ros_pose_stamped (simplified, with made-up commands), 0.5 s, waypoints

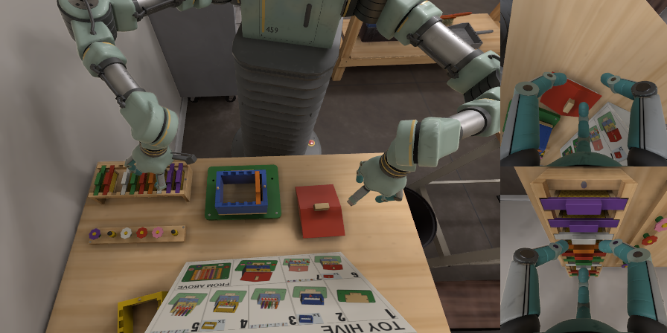R 562 -282 99, 9 -36 -93, 96 -22 18, 54, tips 0 -35 147, 30 17 146, -30 17 146. L 488 288 104, 0 0 -100, 21 98 0, 59, tips 0 38 146, 33 -19 147, -33 -19 147. Base. Camera 779 73 705, -44 -14 -89, -24 97 -3
right_pose: {position: {x: 0.5617, y: -0.2817, z: 0.0987}, orientation: {x: 0.778, y: 0.599, z: -0.075, w: 0.176}}
right_gripper: {position: 0.0538}
right_thumb: {thumb_x: 0.0000, thumb_y: -0.0351, thumb_z: 0.1467}
right_index: {index_x: 0.0302, index_y: 0.0173, index_z: 0.1462}
right_middle: {middle_x: -0.0302, middle_y: 0.0173, middle_z: 0.1461}
left_pose: {position: {x: 0.4876, y: 0.2881, z: 0.1042}, orientation: {x: 0.105, y: 0.994, z: -0.002, w: 0.001}}
left_gripper: {position: 0.0595}
left_thumb: {thumb_x: 0.0000, thumb_y: 0.0378, thumb_z: 0.1462}
left_index: {index_x: 0.0325, index_y: -0.0189, index_z: 0.1467}
left_middle: {middle_x: -0.0327, middle_y: -0.0188, middle_z: 0.1465}
base: {forward: 0.0000, left: 0.0000, turn_left: 0.000}

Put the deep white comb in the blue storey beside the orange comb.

right_pose: {position: {x: 0.5604, y: -0.2821, z: 0.0861}, orientation: {x: 0.776, y: 0.601, z: -0.069, w: 0.178}}
right_gripper: {position: 0.0541}
right_thumb: {thumb_x: 0.0000, thumb_y: -0.0349, thumb_z: 0.1465}
right_index: {index_x: 0.0302, index_y: 0.0177, index_z: 0.1461}
right_middle: {middle_x: -0.0304, middle_y: 0.0175, middle_z: 0.1461}
left_pose: {position: {x: 0.4873, y: 0.2881, z: 0.1043}, orientation: {x: 0.105, y: 0.994, z: -0.002, w: 0.001}}
left_gripper: {position: 0.0601}
left_thumb: {thumb_x: 0.0000, thumb_y: 0.0381, thumb_z: 0.1463}
left_index: {index_x: 0.0330, index_y: -0.0192, index_z: 0.1465}
left_middle: {middle_x: -0.0328, middle_y: -0.0190, middle_z: 0.1463}
base: {forward: 0.0001, left: 0.0000, turn_left: 0.000}
